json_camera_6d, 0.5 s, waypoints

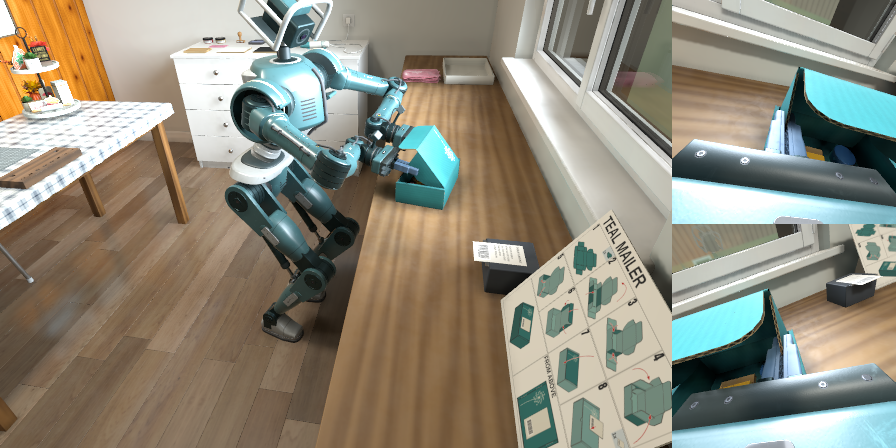R 239 -163 1269, 88 36 -32, -48 55 -69, 2. L 322 -269 1419, 91 32 -24, -38 50 -78, 2. Base. Camera 694, -4 -83 -56
{"right": {"position": [0.239, -0.163, 1.269], "rotation": [0.077, -0.755, -0.651, -0.476, 0.546, -0.689], "gripper": 0.002}, "left": {"position": [0.322, -0.269, 1.419], "rotation": [0.134, -0.806, -0.577, -0.381, 0.495, -0.781], "gripper": 0.002}, "base": [0.000, 0.000, 0.000]}

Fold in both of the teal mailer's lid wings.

{"right": {"position": [0.240, -0.162, 1.270], "rotation": [0.083, -0.760, -0.645, -0.476, 0.538, -0.696], "gripper": 0.018}, "left": {"position": [0.322, -0.267, 1.418], "rotation": [0.135, -0.800, -0.584, -0.389, 0.499, -0.774], "gripper": 0.000}, "base": [0.000, 0.000, 0.000]}
